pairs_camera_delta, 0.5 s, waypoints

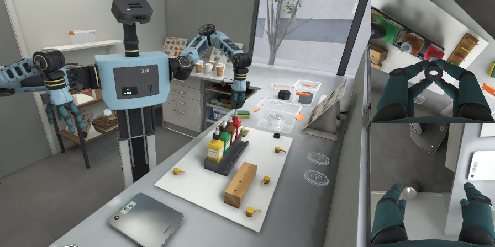R -427 -1 811, 0 89 45, 84 24 -48, 112, tips 19 -66 131, 19 66 131, -19 66 131, -19 -66 131. L 258 -93 1145, 0 89 45, 4 -45 89, 10, tips 21 12 129, 19 -13 129, -19 -7 128, -19 10 128. Base. Camera 667, 0 -89 -45

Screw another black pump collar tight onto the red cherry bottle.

R: position x=+0 y=+0 z=+0 index index_x=+0 index_y=+0 index_z=+0 middle middle_x=+0 middle_y=+0 middle_z=+0 ring ring_x=+0 ring_y=+0 ring_z=+0 | L: position x=+1 y=+38 z=+20 rotation rx=+0.0 ry=-0.1 rz=+0.0 grip=-10 thumb thumb_x=-5 thumb_y=-24 thumb_z=-14 index index_x=+3 index_y=+38 index_z=-30 middle middle_x=+4 middle_y=+28 middle_z=-19 ring ring_x=+4 ring_y=-31 ring_z=-21 | base forward=+0 left=+0 turn_left=+0.0
